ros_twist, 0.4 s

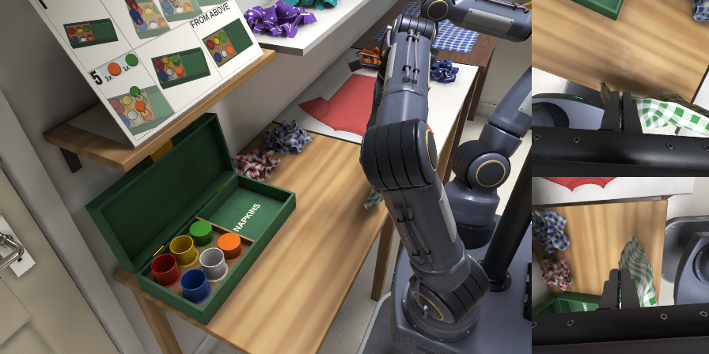R 304 -253 285, 26 1 -97, -97 -1 -26, 2. L 303 -41 288, 25 0 -97, 26 -96 7, 3. Base. Camera 93 744 802, 42 -65 -64, -87 -49 -8

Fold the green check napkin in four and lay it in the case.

right_twist: {linear: {x: 0.000, y: 0.000, z: 0.000}, angular: {x: 0.00, y: 0.00, z: 0.00}}
right_gripper: {position: 0.005}
left_twist: {linear: {x: 0.000, y: 0.000, z: 0.000}, angular: {x: 0.00, y: 0.00, z: 0.00}}
left_gripper: {position: 0.006}
cmd_vel: {linear: {x: 0.000, y: 0.000}, angular: {z: 0.000}}
